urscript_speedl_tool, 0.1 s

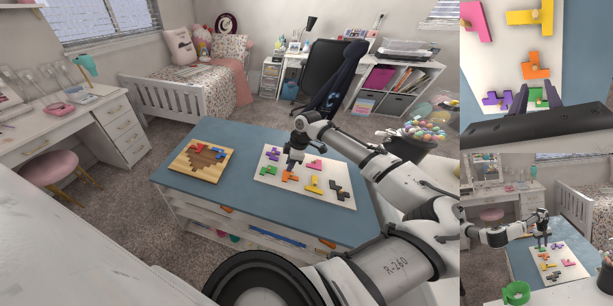R 257 509 435, 0 100 0, -23 0 -97, 33. Base. Camera 594, 0 71 71, 100 0 0

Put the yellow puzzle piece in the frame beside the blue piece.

speedl(in_tool([0.229, 0.036, 0.011, -0.01, 0.07, 0.27]), a=5)
rq_move(180)
set_base([0.000, 0.000, 0.00])
